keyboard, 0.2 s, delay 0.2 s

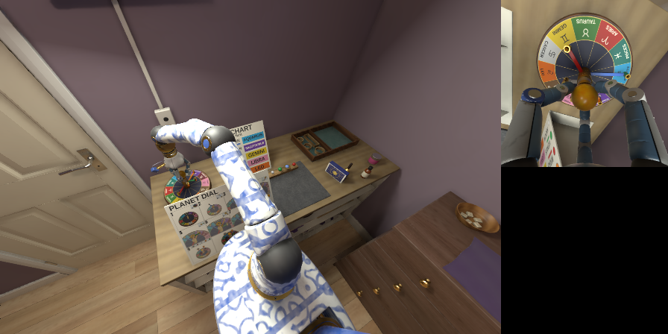R -353 670 525, 0 100 0, -29 0 96, 39, tips 0 -26 146, 24 12 146, -25 15 146. Base. Camera 809, 0 76 65, 100 0 0

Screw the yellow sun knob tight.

> e21 x17 thumb 0 1 -1 index -2 1 0 middle 0 -3 0
